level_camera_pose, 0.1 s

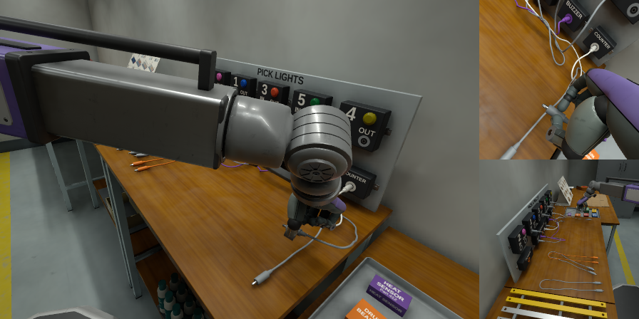R 122 314 328, -12 99 -7, 60 13 79, 0, tips 19 36 106, 20 56 102, 7 32 73, -8 30 66, -17 31 59. Base. Camera 390, 3 46 89, 100 -6 0
R530579332488599493560513579000t500500500i500500500m500500500r500500500l500500500 B500500500

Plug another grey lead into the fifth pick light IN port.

R534575337485599500580512559000t502521482i503484487r499500498l501500500
